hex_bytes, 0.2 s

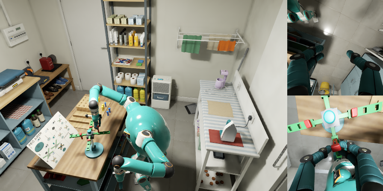R -397 1079 1078, -3 100 1, 3 -1 100, 16, tips 0 -16 145, 12 18 146, -12 15 146. L -164 1159 633, -1 100 -1, 13 -1 -99, 59, tips 0 39 145, 12 -37 146, -12 -37 146. Base. Camera 2201, -1 58 81, 100 2 0

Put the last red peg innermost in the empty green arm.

7F27EF81D7A27FF8ECFE380080080080080C80B80080080080080080080080080086C800800800800800800800800800800800800
